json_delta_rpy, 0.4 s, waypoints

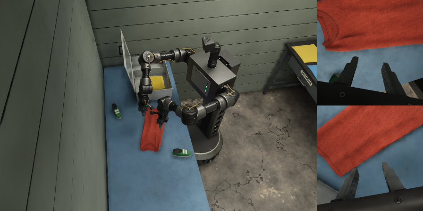R 564 -121 161, -2 3 -100, 85 53 0, 47. L 505 49 160, 1 -2 -100, -85 -53 0, 48. Base. Camera 1061 915 1772, -31 -52 -80, -86 51 0

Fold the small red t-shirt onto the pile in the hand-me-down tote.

{"right": {"position": {"x": 26.1, "y": 35.7, "z": -99.9}, "rotation": {"roll": 1.1, "pitch": 0.3, "yaw": 20.4}, "grip": 0.46}, "left": {"position": {"x": -19.9, "y": -38.7, "z": -100.2}, "rotation": {"roll": -1.7, "pitch": -0.4, "yaw": 20.6}}}
